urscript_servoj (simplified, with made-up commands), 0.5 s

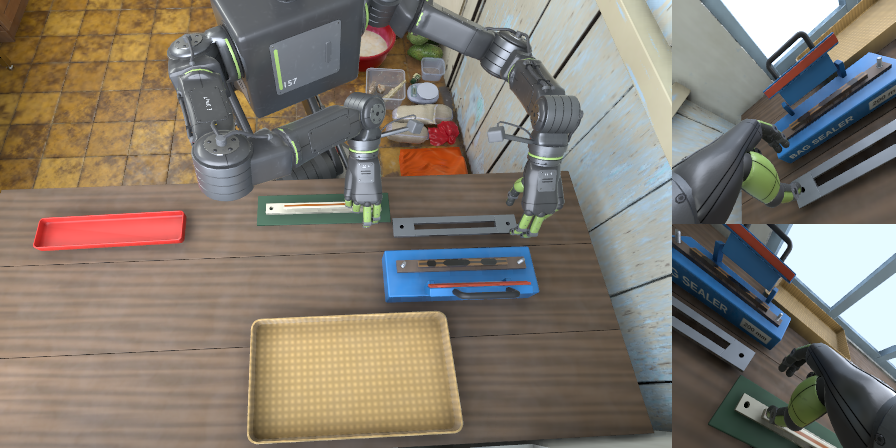R joints 105 12 -102 116 -111 100 -51, 416 -14 68, 3 -1 -100, 90 -44 3, 53, tips 15 13 124, 24 80 125, 6 81 125, -10 41 64, -22 40 58. L joints 72 44 -50 86 68 -77 7, 597 234 112, 2 -1 -100, -90 44 -2, 52, tips 15 -13 124, 24 -80 125, 6 -81 126, -10 -40 64, -22 -40 57. Torso joints 233. Base. Camera 723 -276 869, -35 20 -92, 48 88 1
right: servoj([1.8322, 0.2040, -1.7801, 2.0240, -1.9383, 1.7497, -0.8863])
right: rq_move(115)
right: set_thumb([0.015, 0.013, 0.124])
right: set_index([0.024, 0.080, 0.125])
right: set_middle([0.006, 0.081, 0.125])
right: set_ring([-0.010, 0.041, 0.064])
right: set_little([-0.022, 0.040, 0.058])
left: servoj([1.2493, 0.7611, -0.8743, 1.5013, 1.1877, -1.3495, 0.1282])
left: rq_move(116)
left: set_thumb([0.015, -0.013, 0.124])
left: set_index([0.024, -0.080, 0.125])
left: set_middle([0.006, -0.081, 0.126])
left: set_ring([-0.010, -0.040, 0.064])
left: set_little([-0.022, -0.040, 0.057])
set_torso([0.233])
set_base([0.000, 0.000, 0.0000])

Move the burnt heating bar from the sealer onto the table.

right: servoj([2.0177, 0.2836, -1.9228, 2.4093, -1.8469, 1.6955, -0.5834])
right: set_index([0.024, 0.081, 0.125])
right: set_ring([-0.010, 0.041, 0.065])
right: set_little([-0.022, 0.039, 0.059])
left: servoj([1.2966, 0.5345, -0.9532, 1.4819, 1.0326, -1.3426, 0.3252])
left: rq_move(115)
left: set_ring([-0.010, -0.040, 0.065])
left: set_little([-0.021, -0.039, 0.060])
set_torso([0.234])
set_base([0.000, 0.000, 0.0001])
